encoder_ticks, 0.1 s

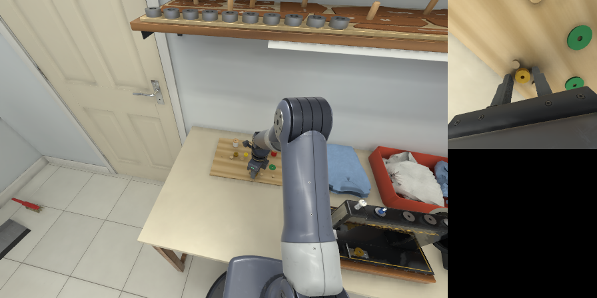R joints -14 58 79 0 43 -53, 546 122 26, 0 0 -100, 92 -39 0, 37. Torso joints 542. Base. Camera 19 170 766, 65 13 -75, 20 -98 0
1889,2706,2948,2049,2536,1443,37,542,0,0,2048

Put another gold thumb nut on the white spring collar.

1890,2707,2947,2049,2537,1443,19,542,0,0,2048
